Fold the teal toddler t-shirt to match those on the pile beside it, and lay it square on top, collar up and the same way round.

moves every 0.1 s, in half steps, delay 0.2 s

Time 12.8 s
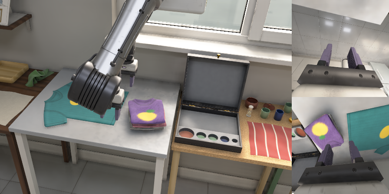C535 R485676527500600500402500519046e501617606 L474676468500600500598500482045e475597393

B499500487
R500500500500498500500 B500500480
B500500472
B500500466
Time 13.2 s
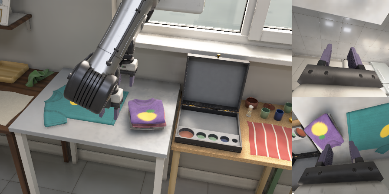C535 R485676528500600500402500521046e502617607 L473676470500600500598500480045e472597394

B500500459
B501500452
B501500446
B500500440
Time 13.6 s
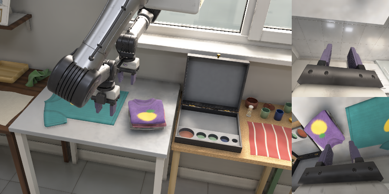C535 R487676533500600500405500530046e511617609 L469676476500600500595500470045e462597400

B500500435
B500500430
B500500426
B500500422
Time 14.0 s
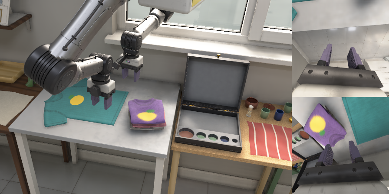C535 R491676540500600500410500544046e527617612 L464676486500600500590500456045e444597414

B500500418
B500500415
B500500413
B500500412
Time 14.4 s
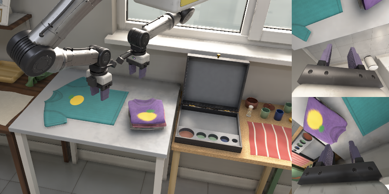C535 R499676549500600500424500565046e550617610 L460676504500600500576500435045e425597435

B500500411
B500500411
B500500411
B500500411
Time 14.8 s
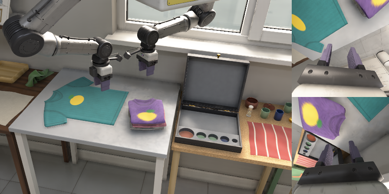C535 R508676555500600500440500580046e574617603 L460676520500600500560500420045e409597464

B500500412
B500500415
B500500418
B500500421
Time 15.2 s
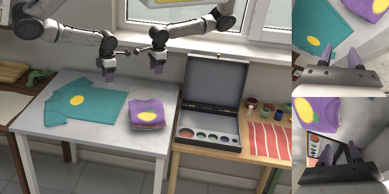C535 R522676560500600500465500594046e596617589 L466676540500600501535500406045e402597497

B500500424
B500500428
B500500433
B500500438
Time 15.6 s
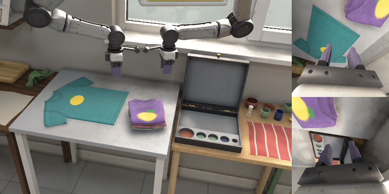C535 R533676561500600500487500599046e612617573 L474676554500600500513500401045e402597527

B500500444
B500500450
B500500457
B500500463
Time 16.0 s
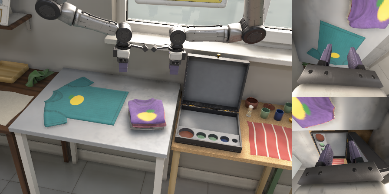C535 R542676561500600500504500600046e622617558 L482676563500600500496500400045e407597550

B500500470
B500500477
B500500485
B500500492
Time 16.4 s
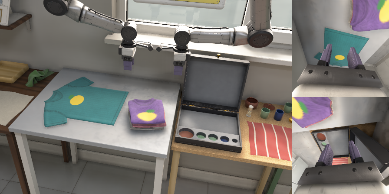C535 R547676559500600500513500599046e626617548 L487676567500600500487500401045e412597564

B500503498
B500510500
B501521500
B501533500
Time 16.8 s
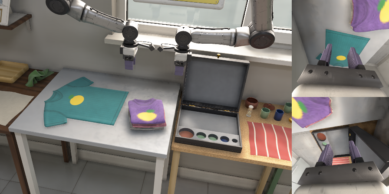C535 R548676559500600500516500599046e627617545 L489676569500600500484500401045e413597567

B501543500
R496500498 B502552500
B502559500
B502565500
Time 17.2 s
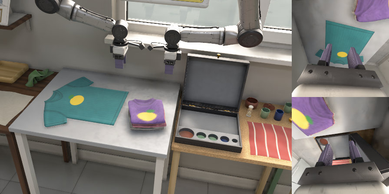C535 R536676561500600500516500599046e616617547 L477676571500600500484500401045e402597569

B502568500
B502571500
B502572500
B502570500
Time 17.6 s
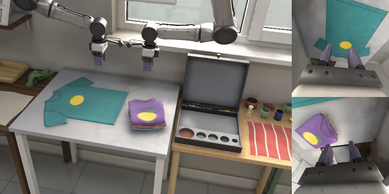C535 R507675567500600500516500599046e590617552 L448676577500600500484500401045e377597575

B502566500
B502562500
B501556500
B501548500
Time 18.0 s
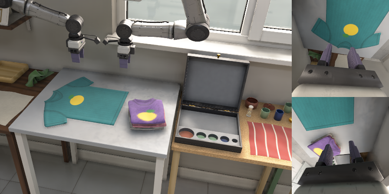C535 R479676572500600500516500599046e562617558 L420676582500600500484500401045e348597580

B501539500
L504500502500502500500 B501528500
B501518500
hold
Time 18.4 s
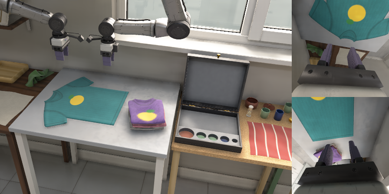C535 R461675576500600500516500599046e542617562 L401676586500600500484500401045e328597584

hold
hold
hold
hold
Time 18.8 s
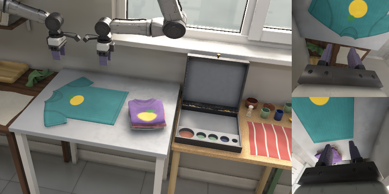C535 R458676577500600500516500599046e537617563 L399676586500600500483500401045e324597585

hold
R501500498
R502504490 L497504492
R508512477 L496510480
R513520462 L491520465
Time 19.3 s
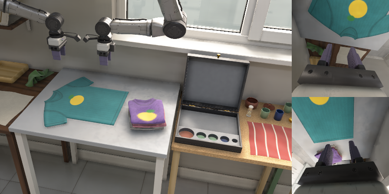C535 R458676577500600500516500599046e538617563 L399676587500600500483500401045e324597585

R517526448500502500500 L488526457
R521534435 L484534447500502500500
R524540427 L482540442
R525546426500502500500 L484546438
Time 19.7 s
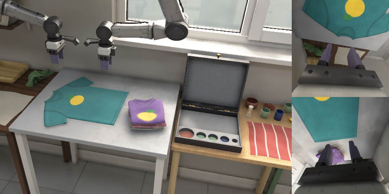C535 R460679570500600500517500599046e540618558 L397679581500600500483500401045e323598582

R523550429 L485550441
R521552435500502500500 L485550445500502500500
R518552440 L485552450
R515552447500502500500 L487552455
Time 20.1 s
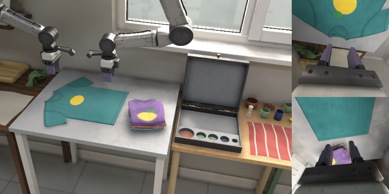C535 R465688555500600500518500598046e543620547 L394688569500600500482500402045e323602575

R514554454 L489554460
R512556459e493506481 L490554465
R509556465 L490556469
R510556469 L491556472
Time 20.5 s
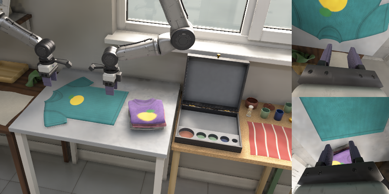C535 R468698545500600500519500598046e543621540 L392698560500600500481500402045e325606569

R508554473 L492556474e525522489
R505548478 L496548480e523520493
R504540486 L496540489
R501530492 L497530492
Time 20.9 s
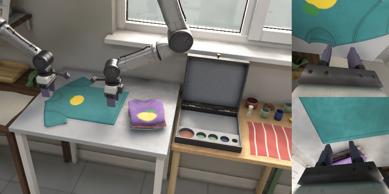C535 R470710538500600500519500598046e540623536 L390710554500600500481500402045e330611565

R501522494 L498522495
R499512497
L500504500
hold
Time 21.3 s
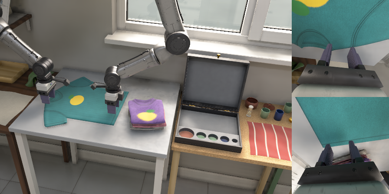C535 R471718535500600500519500598046e537624535 L389718551500600500481500402045e333613564

L500500500
hold
hold
R502504501 L500504500
R502512501 L500512500
